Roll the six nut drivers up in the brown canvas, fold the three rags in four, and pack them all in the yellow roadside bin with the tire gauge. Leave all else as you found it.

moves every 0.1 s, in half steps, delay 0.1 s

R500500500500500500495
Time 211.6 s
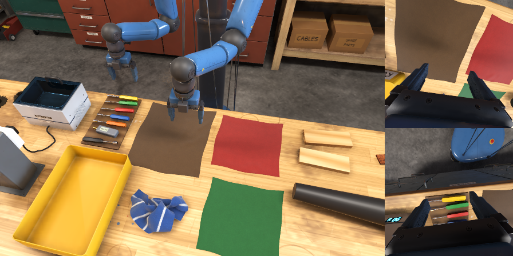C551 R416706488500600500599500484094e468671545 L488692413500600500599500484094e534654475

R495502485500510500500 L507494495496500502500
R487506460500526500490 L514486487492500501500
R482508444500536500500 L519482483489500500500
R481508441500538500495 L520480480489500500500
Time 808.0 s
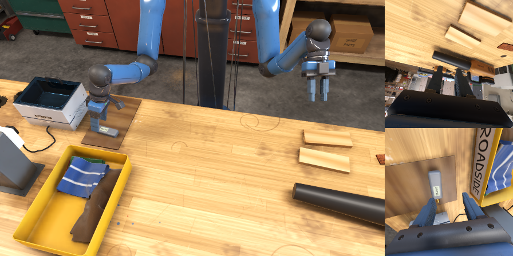C551 R400710424473595487480481404063e443694496 L602674414501571429600500502030e580700494

R506534524508524499500
R505520515504514498500
R502506505
R500500500500500500500
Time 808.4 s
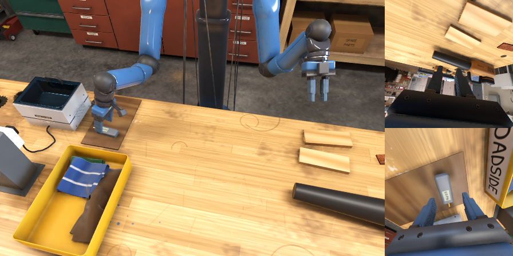C551 R401716428472596495467485407063e444695498 L602674414501571429600500502030e580700494

hold
R500500500500500500497
R501508502504500498500
R501516502507500497495
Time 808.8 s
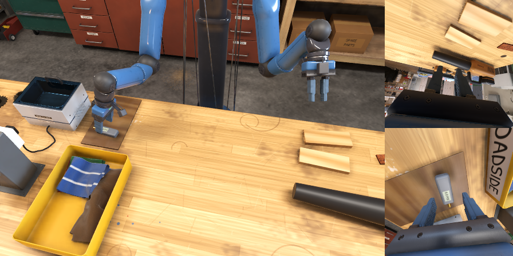C551 R401716428472596495467486407062e444695498 L602674414501571429600500502030e580700494

R500518500508500499500
R500520500508500499500
R500520500507500497500
R500518500507500497496
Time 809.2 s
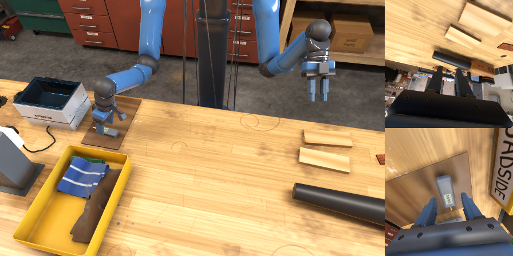C551 R401721428474597501466492406058e444694496 L602674414501571429600500502030e580700494

R500516500505500498500
R500512500505500498497
R500512500505500498500
R500512500504500498497
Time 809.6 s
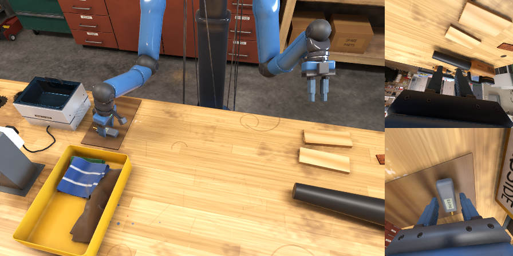C551 R401724428476597506466497406051e443693495 L602674414501571429600500502030e580700494

R501512502504500498500
R501510502504500500500
R500506500504500500500
hold
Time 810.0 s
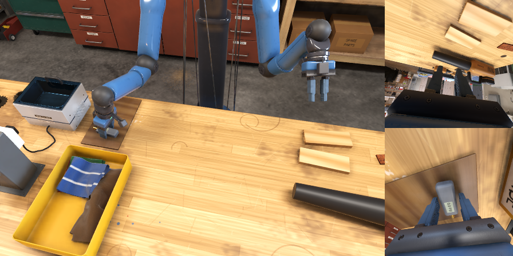C551 R402727428477597509466501406048e443692494 L602674414501571429600500502030e580700494

hold
R501500502500500500496
hold
hold
hold
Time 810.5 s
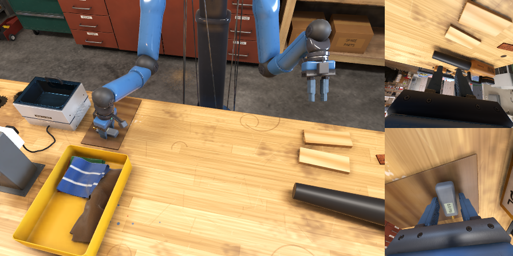C551 R402727428477597510466501406048e443692494 L602674414501571429600500502030e580700494

hold
R500500500499500498497
hold
R498498501500500500496
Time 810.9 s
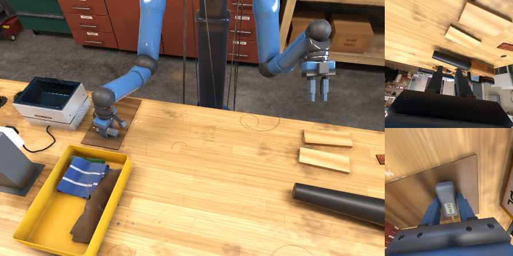C551 R402727428478597509466501406041e443692494 L602674414501571429600500502030e580700494

hold
R500500500500500500497
hold
R500500500500500500496
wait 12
R500492500496500502500
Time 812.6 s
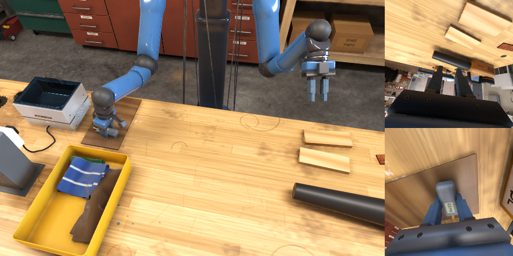C551 R401727428478597509466501406036e443692494 L602674414501571429600500502030e580700494

R499482498493500503500
R501478497491500504500
R502478499491500504500
R500478500490500502500
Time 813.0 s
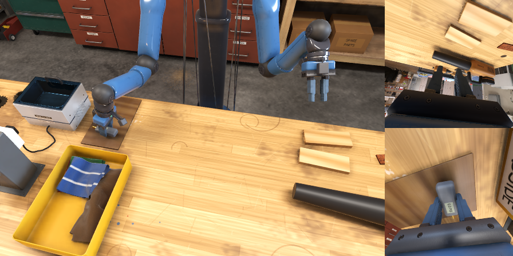C551 R402724428475597504466495406036e444693496 L602674414501571429600500502030e580700494

R498474496490498502500
R495462489490488502500
R495448483488476503500
R495440478488470503500
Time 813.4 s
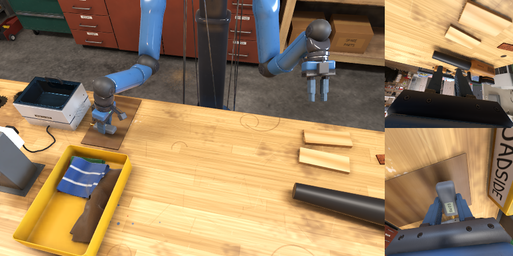C551 R401716426474596495473487405036e443694496 L602674414501571429600500502030e580700494

R497442477488470503500
R495456474495468502500
R493472470501466502500
R494478467504464500500
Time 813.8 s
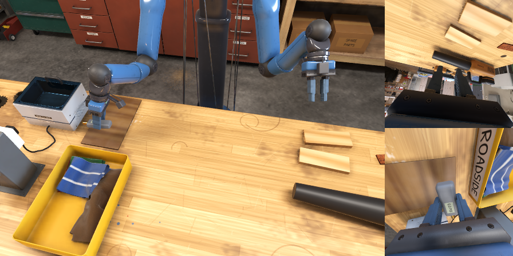C551 R400706420474595483497481402036e441691492 L602674414501571429600500502030e580700494

R496480467504464500500
R496480467504464500500
R494478467504464500500
R495478469504462500500
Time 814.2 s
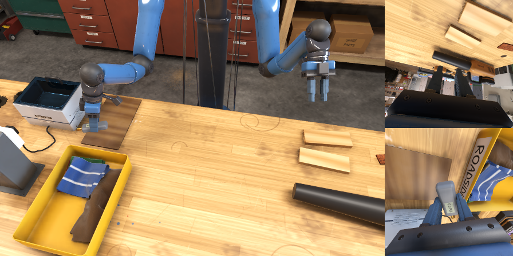C551 R399701413480596480524485404036e437687486 L602674414501571429600500502030e580700494

R497480469503464501500
R495488465503464503500
R494496461504464505500
R493500459505464507500
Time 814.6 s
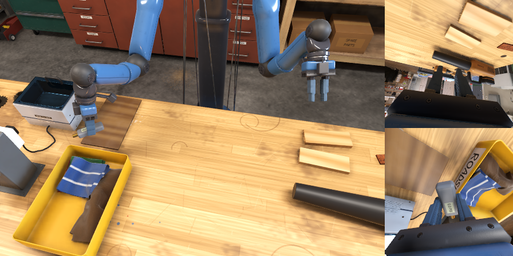C551 R397698405484596478550489414036e435681481 L602674414501571429600500502030e580700494

R495500459505464507500
R495500459504464505500
R494500461504464505500
R494500461504464505500
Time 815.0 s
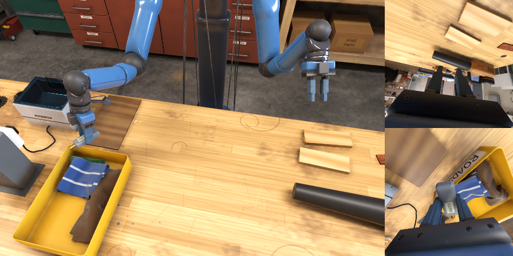C551 R396699396487597478572494431036e433675475 L602674414501571429600500502030e580700494

R496500460504464505500
R496500460505464507500
R493500459503464507500
R492510458502470504500
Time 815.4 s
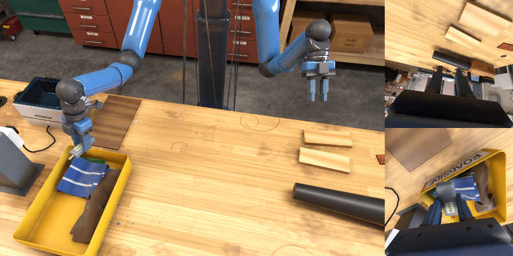C551 R395699387489597478588500453036e431668469 L602674414501571429600500502030e580700494

R491520456500476500500
R491524454500478500500
R492524458498480501500
R495526474498488501500
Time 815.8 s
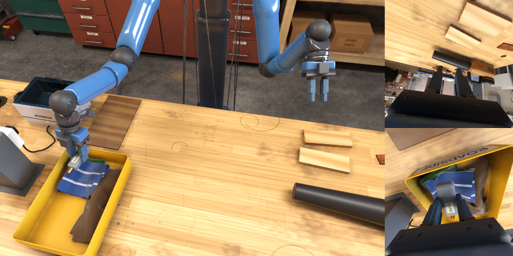C551 R393704377492597477596501471036e428658463 L602674414501571429600500502030e580700494

R498530490
R498532496
R499534498
R500532500
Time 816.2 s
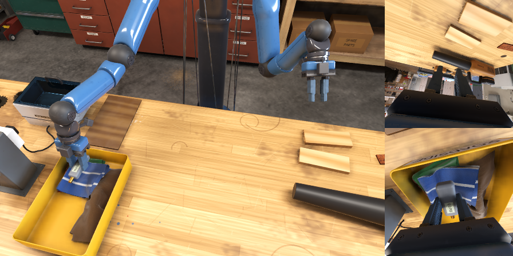C551 R392711375493597477597501474036e428656462 L602674414501571429600500502030e580700494

R500530500
R499518498
hold
R501498502
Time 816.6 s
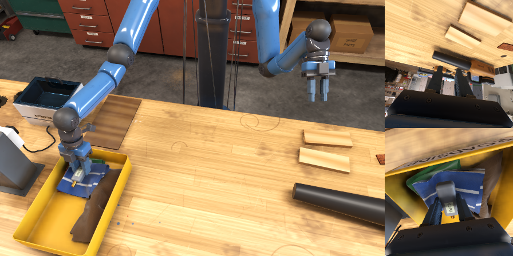C551 R392716374493597476597501474036e428656462 L602674414501571429600500502030e580700494

hold
hold
R500506500
R500512500500498500500
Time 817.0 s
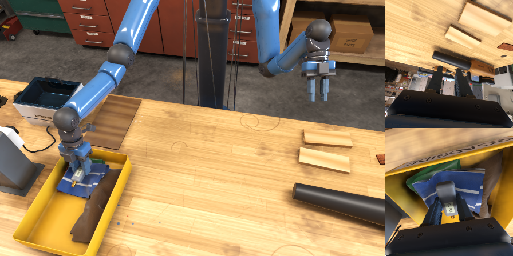C551 R392716374493597476597501474036e428656462 L602674414501571429600500502030e580700494

R500514500
R500512500
R500512500
R500512500
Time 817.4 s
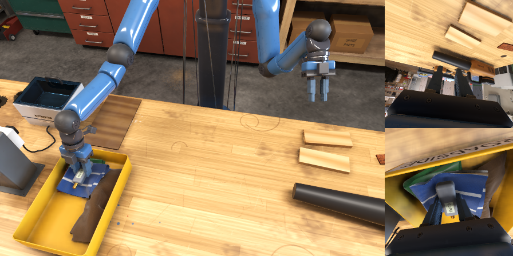C551 R392719374493597477597501475036e428656461 L602674414501571429600500502030e580700494

R500514500
R500512500
R500506500
hold
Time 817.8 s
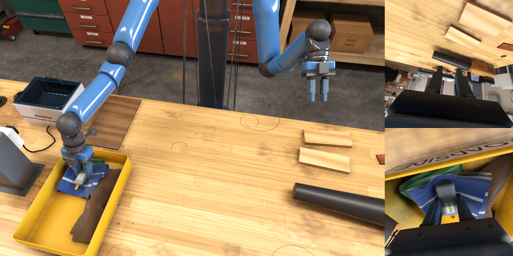C551 R392722374493597476597501475036e427655461 L602674414501571429600500502030e580700494

hold
R500498500500500500492
hold
hold
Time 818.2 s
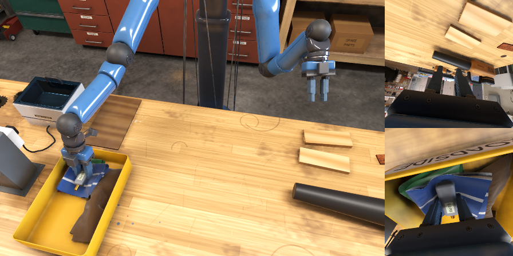C551 R392722374493597476597501475036e427654461 L602674414501571429600500502030e580700494

hold
R500500500500500500510
R501500502500500500503
R501500502500500500513
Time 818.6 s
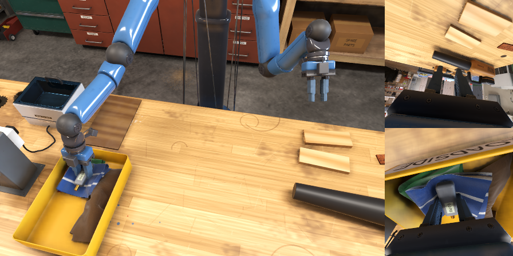C551 R392722374493597476597501475035e427654461 L602674414501571429600500502030e580700494

R500500500
hold
hold
hold
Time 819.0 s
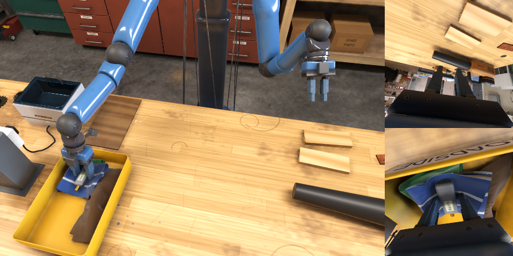C551 R392723374493597477597501475048e427654461 L602674414501571429600500502030e580700494

hold
R501498502
R501488502
R500476500
R500470500
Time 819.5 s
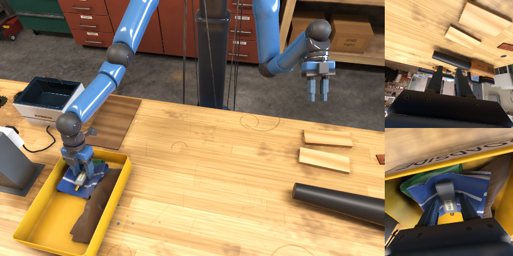C551 R392720374493597476597501475048e427655461 L602674414501571429600500502030e580700494

R500472500
R500474500
R500470500500500500511
R504458505502500499500
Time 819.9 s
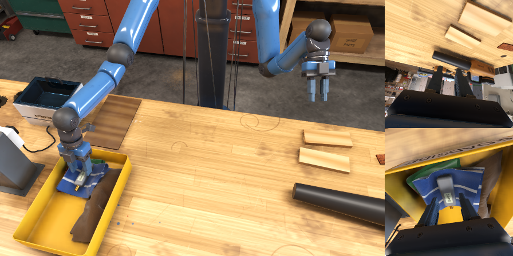C551 R392714374493597476597501475048e428656462 L602674414501571429600500502030e580700494

R508444508502500499522
R510438509502500499500
R511438510502500499516
R513444510
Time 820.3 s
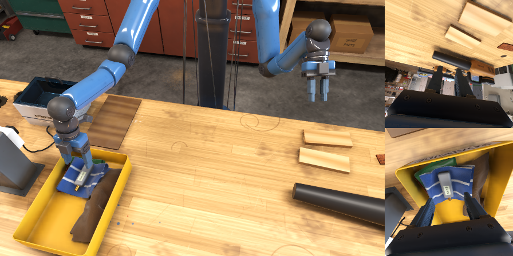C551 R394701376493597478597501475078e428657462 L602674414501571429600500502030e580700494

R513452510500500500508
R514456511
R514454511500500500508
R516454511498500501500
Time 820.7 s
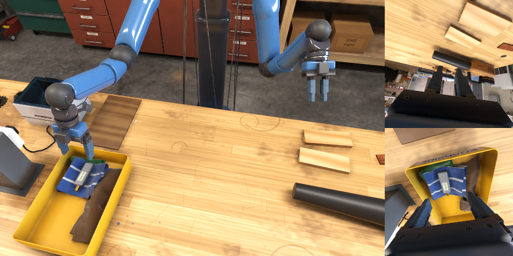C551 R397691378493597477597501475094e430658462 L602674414501571429600500502030e580700494

R515458509
R510474507
hold
hold
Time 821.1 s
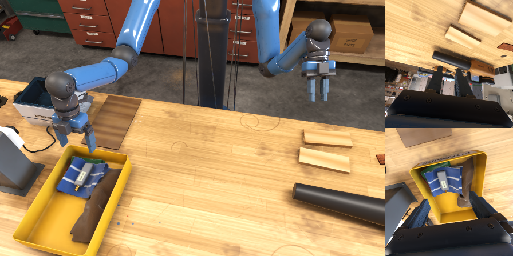C551 R399685379493597477597501475094e430658462 L602674414501571429600500502030e580700494

hold
hold
hold
R509498526490500502500 L500498500500500500513
R520496555480500504500 L500500500500500500525
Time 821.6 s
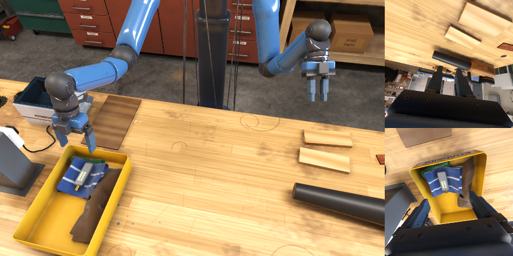C551 R399684380493597476597501475094e431662464 L602674414501571429600500502030e580699494

R525496568476500506500 L501500502
R525494568476500506500 L502498504500500500531
R527494567477500503500 L501498502
R526496565477500503500 L500500500500500500515
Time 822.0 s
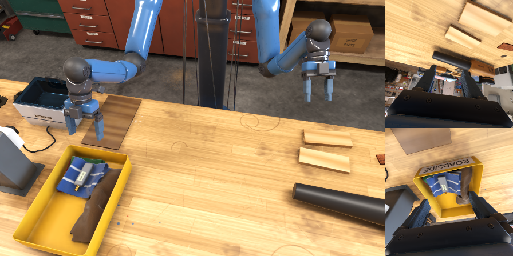C551 R405683394488590459597501475094e436680479 L602674414501571429600500502068e580699494

R526496565478500505500
R526494565478500505500 L500500500500500500513
R524494566476500506500
R523494562478500505500
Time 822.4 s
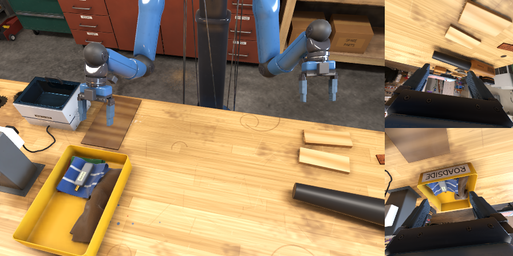C551 R411682408485582444597501475094e442693495 L602674414501571429600500502094e580699494

R514496537488500503500
R506498513
R499502498500500500500 L499500498
R498502496
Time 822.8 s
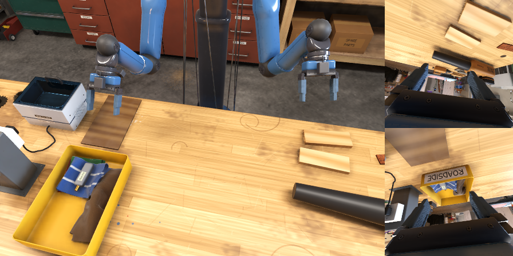C551 R413681415483577438597501475094e444696501 L602674414501571429600500502094e580699494

hold
R501498502
hold
hold
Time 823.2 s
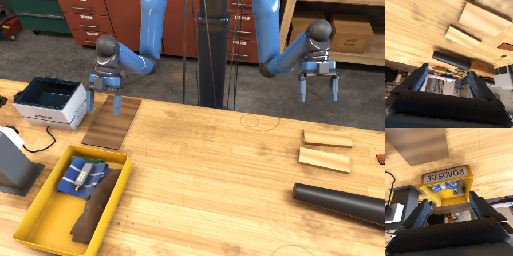C551 R413682414483577438597501475094e444696500 L602674414501571429600500502094e580699494

hold
hold
hold
hold
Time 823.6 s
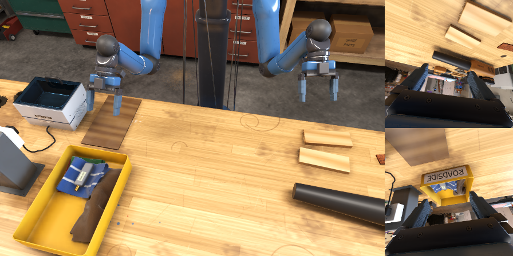C551 R413682414483577438597501475094e444696500 L602674414501571429600500502094e580699494

hold
hold
hold
hold
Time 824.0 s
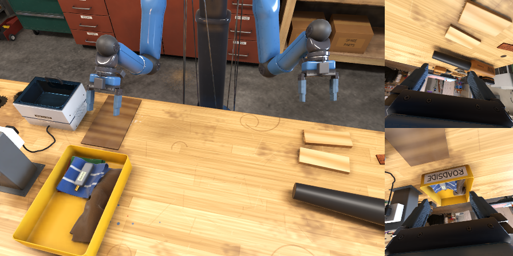C551 R413682415483577438597501475094e444696500 L602674414501571429600500502094e580699494

hold
hold
hold
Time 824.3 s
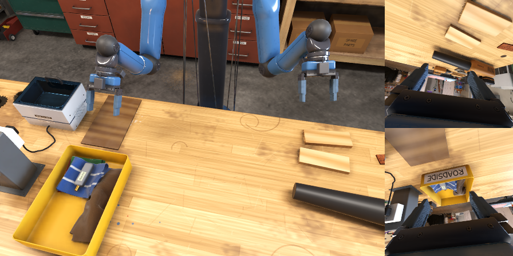C551 R413682414483577438597501475094e444696500 L602674414501571429600500502094e580699494

hold
hold
hold
hold
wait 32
done
